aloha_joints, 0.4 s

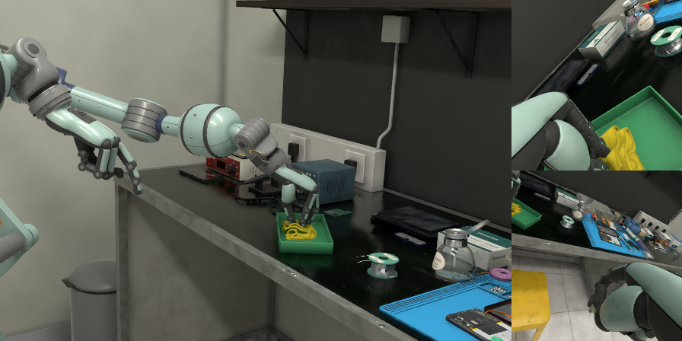R joints 92 57 -80 130 -117 84 -112, 488 -187 193, 1 0 -100, 100 9 1, 0, tips 33 78 94, 29 109 121, 5 40 64, -10 38 59. L joints 68 24 -62 58 34 -66 49, 763 233 31, 3 1 -100, -96 -27 -3, 2, tips 13 -34 125, 23 -50 125, 7 -53 125, -10 -40 61. Torso joints 319. Camera 911 -1066 460, -18 95 -23, 98 20 4
[1.187, 0.413, -1.075, 1.011, 0.598, -1.160, 0.847, 0.03, 0.013, -0.034, 0.125, 0.023, -0.050, 0.125, 0.007, -0.053, 0.125, -0.010, -0.040, 0.061, 1.608, 0.998, -1.396, 2.272, -2.042, 1.458, -1.961, 0.00, 0.033, 0.078, 0.094, 0.029, 0.109, 0.121, 0.005, 0.040, 0.064, -0.010, 0.038, 0.059, 0.319]

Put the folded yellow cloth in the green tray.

[1.192, 0.412, -1.073, 1.008, 0.602, -1.167, 0.840, 0.00, 0.016, -0.055, 0.119, 0.022, -0.044, 0.122, 0.006, -0.046, 0.122, -0.010, -0.041, 0.057, 1.608, 0.997, -1.396, 2.271, -2.042, 1.458, -1.961, 0.00, 0.033, 0.078, 0.094, 0.029, 0.109, 0.122, 0.005, 0.040, 0.064, -0.010, 0.038, 0.059, 0.319]
